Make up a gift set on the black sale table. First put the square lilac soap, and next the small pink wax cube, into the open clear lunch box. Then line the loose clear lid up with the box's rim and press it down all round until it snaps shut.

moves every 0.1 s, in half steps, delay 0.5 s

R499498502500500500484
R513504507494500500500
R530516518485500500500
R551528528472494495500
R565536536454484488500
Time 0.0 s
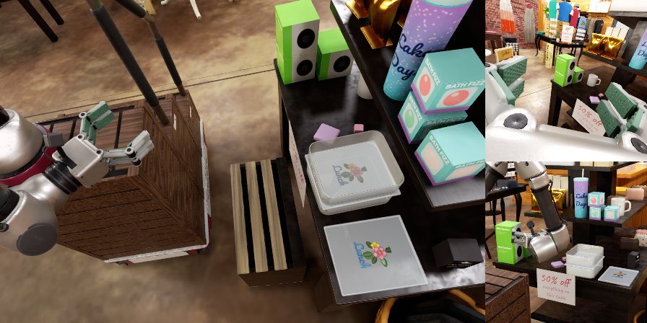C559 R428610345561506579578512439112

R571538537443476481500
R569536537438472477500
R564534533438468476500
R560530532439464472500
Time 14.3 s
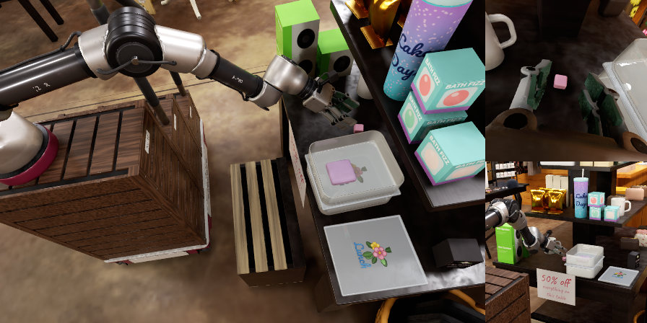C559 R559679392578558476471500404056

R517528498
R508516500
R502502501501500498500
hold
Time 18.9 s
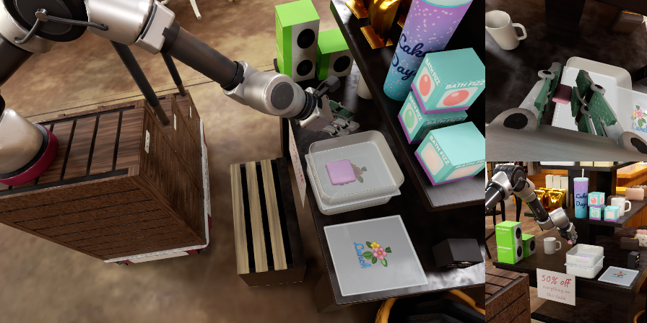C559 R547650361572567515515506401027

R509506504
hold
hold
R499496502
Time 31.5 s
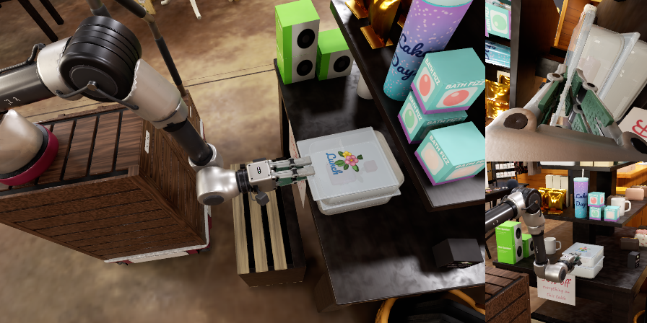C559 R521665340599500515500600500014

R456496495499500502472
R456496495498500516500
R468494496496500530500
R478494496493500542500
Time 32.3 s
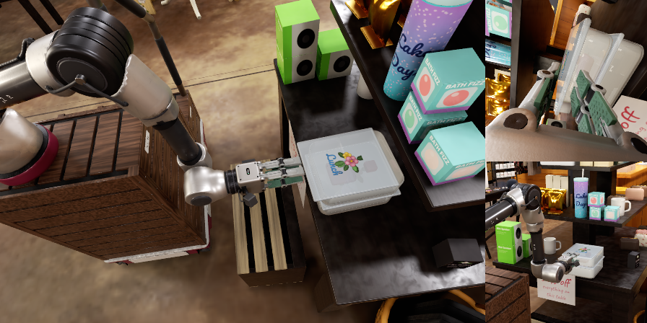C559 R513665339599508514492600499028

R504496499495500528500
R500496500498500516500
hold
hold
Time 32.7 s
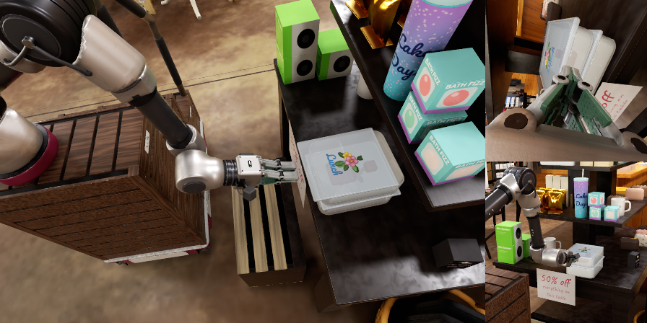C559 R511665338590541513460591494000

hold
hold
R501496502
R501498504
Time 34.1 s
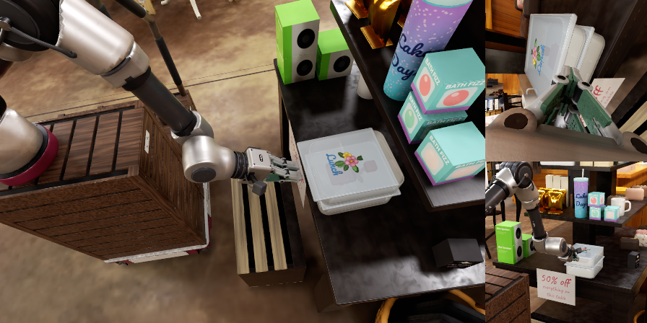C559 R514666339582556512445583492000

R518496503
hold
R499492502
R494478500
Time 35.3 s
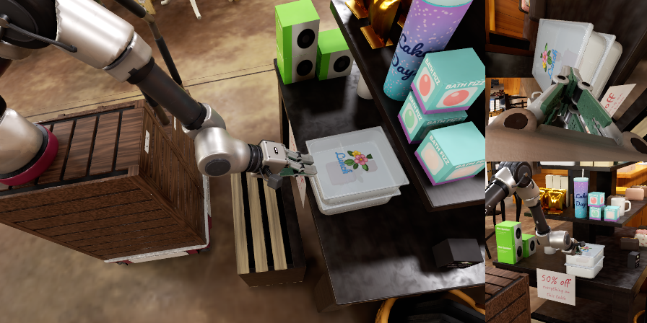C559 R523659339582556512445583492000

hold
hold
hold
R499510502
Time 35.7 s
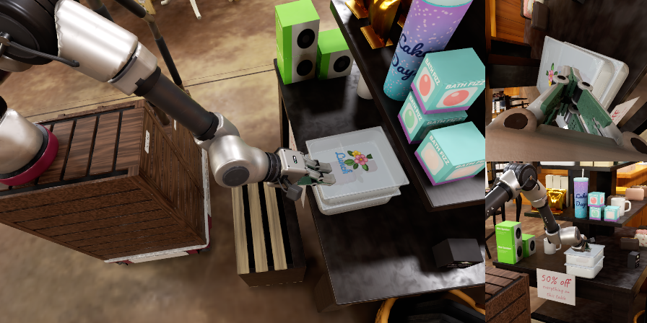C559 R532656330582556512444583492000

R499522502
R499526502
R497522503
R497514503
R497504503
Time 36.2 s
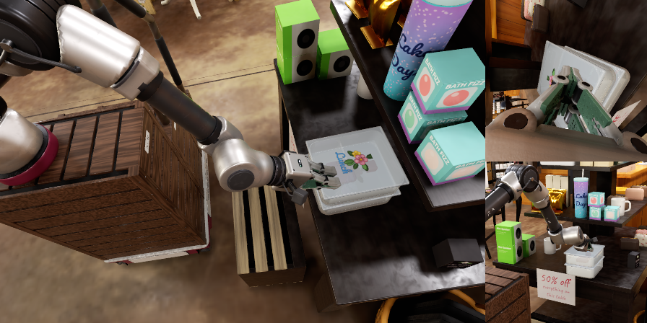C559 R533656328582556512445583492000

R497486505
R495468513
R493466544
R488480576
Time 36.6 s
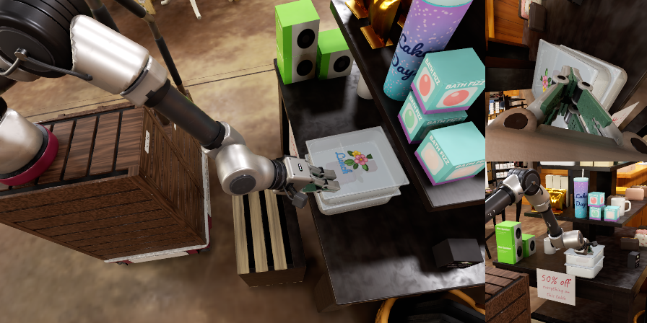C559 R534661329582555512445583492000

R485492595
R485498595
R488504576
R491514549
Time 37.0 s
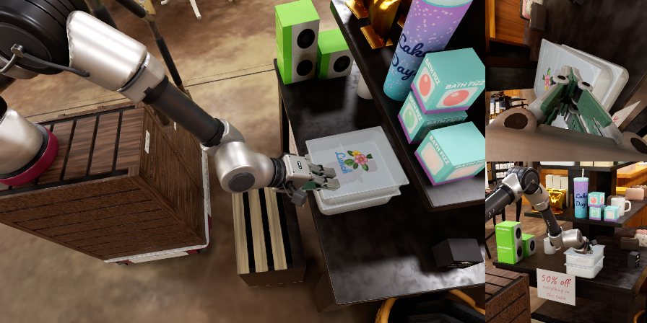C559 R533659330582556512445583492000

R495524526
R497526510
R497518503
R498504501
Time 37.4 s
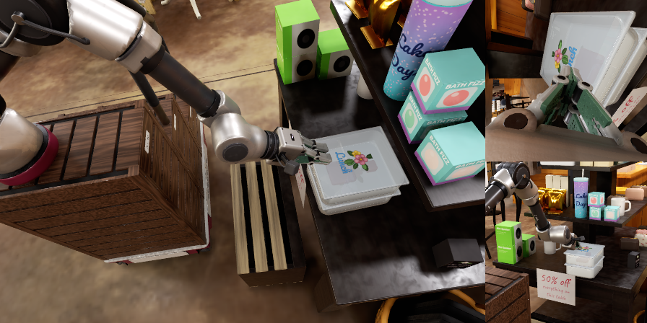C559 R531657348582556512445583492000

R501486502
R510468503
R544466507
R576480512
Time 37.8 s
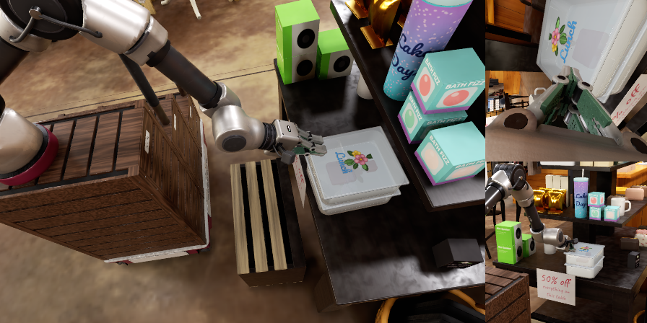C559 R530661354582555512445583492000

R593492516
R595494515
R593494514
R588494513
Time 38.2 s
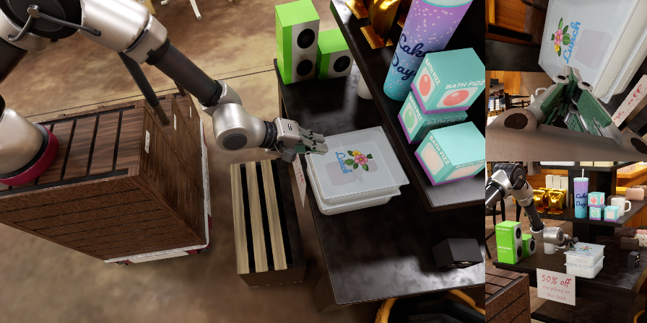C559 R531659355582556512445583492000

R570502510
R548512506
R526522505
R508526502
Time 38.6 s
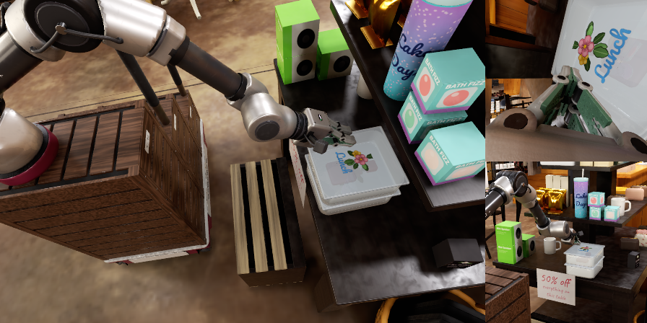C559 R550657357582556512444583492000

R500518500
R498504499
R497486497
R499468489
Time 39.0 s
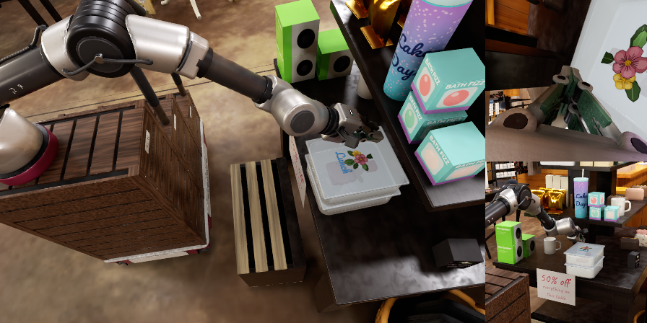C559 R567659360582556512444583492000

R502466459
R506480429
R509492411
R509496409
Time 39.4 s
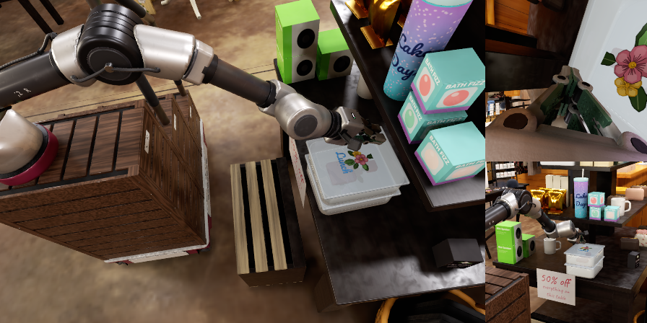C559 R567661360582555512445583492000

R507506425
R505516450
R502522476
R500524492
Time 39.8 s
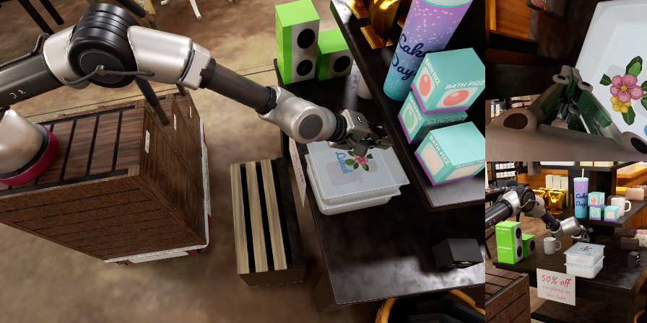C559 R569657349582556512444583492000

R498516501
R497506503
R498494501
R496482501
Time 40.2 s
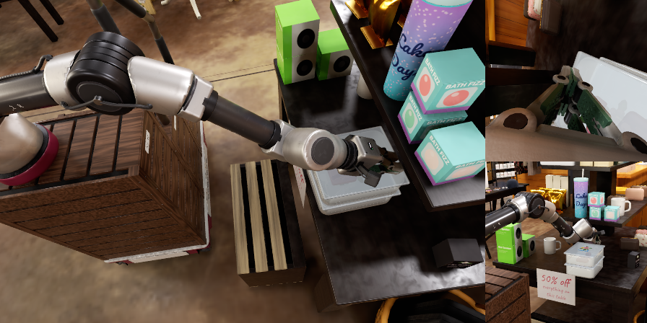C559 R571659335582556512444583492000

R496472501
R497468503
R497480503
hold
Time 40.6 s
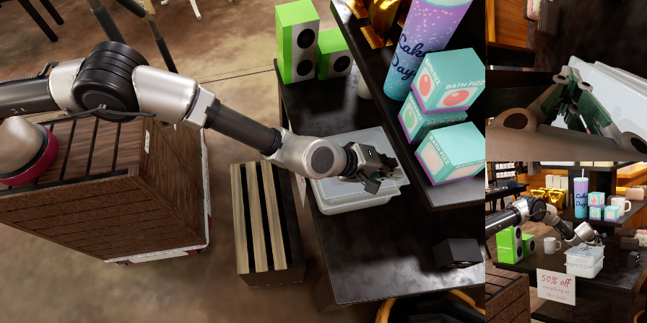C559 R571661334583555512445583492000

hold
R498494501
hold
R485486500
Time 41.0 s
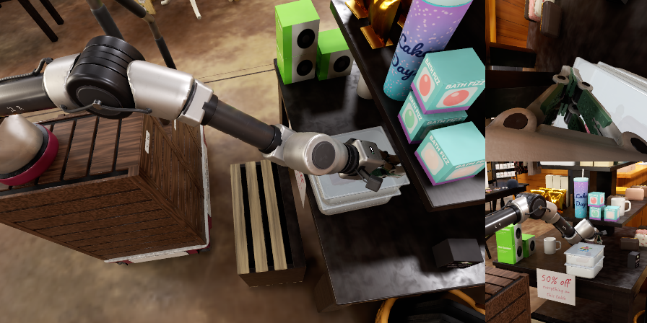C559 R571657334582556512445583492000

R466472497
R441460495500500500540
R422458492499500502540
R408460488499500502540
R398468488499500502540
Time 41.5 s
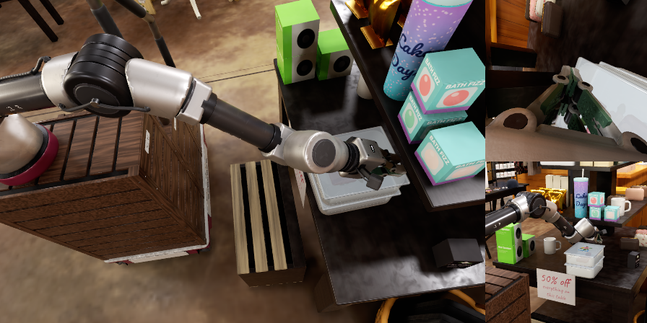C559 R571656334582556512445583492000

R394472487499500502540
R391474488499500502540
R392474486499500502539
R394474487
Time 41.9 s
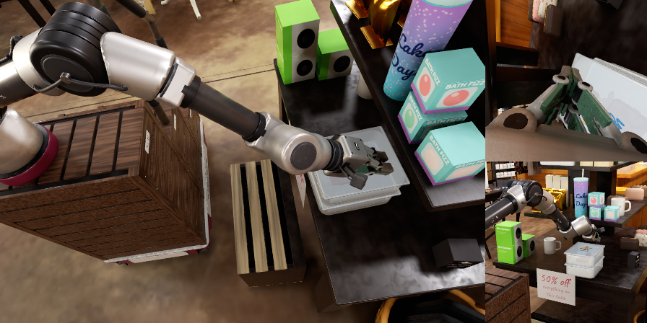C559 R557649332582555512445583492000

R408478488
R432484492
R460490496
R482494499
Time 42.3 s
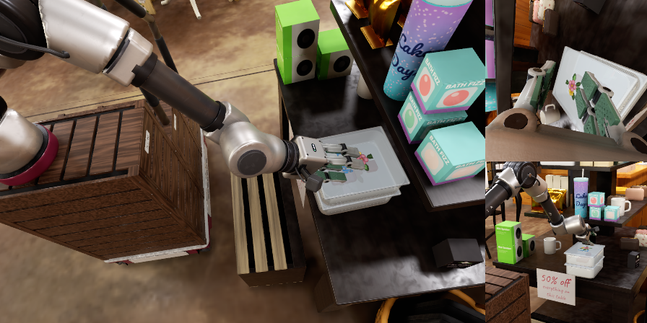C559 R534643329582555512445583492064

R494496500500500500500
hold
hold
hold
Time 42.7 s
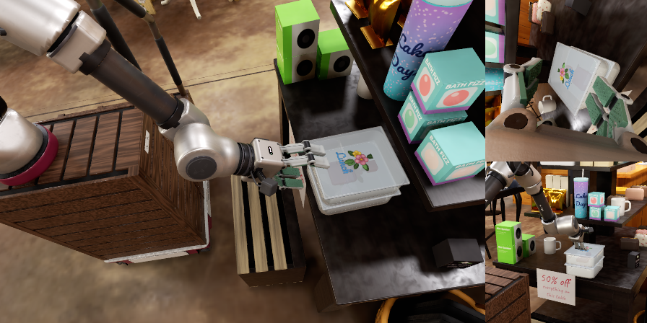C559 R518639327582556512445583492080

hold
hold
hold
hold
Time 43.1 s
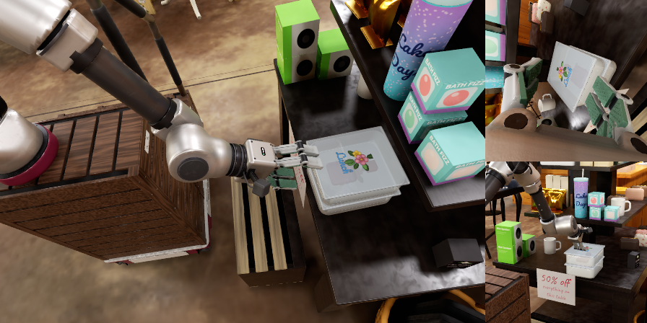C559 R516639326582556512445583492080

hold
hold
hold
hold
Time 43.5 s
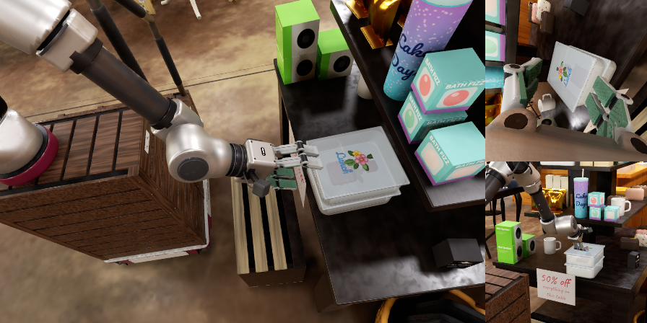C559 R516639326582556512445583492080

hold
hold
hold
hold
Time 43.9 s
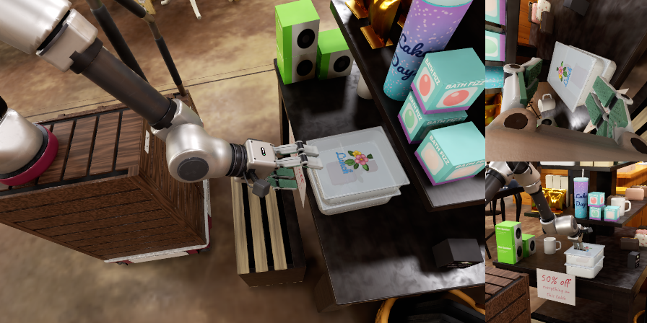C559 R516639326582556512445583492080

done
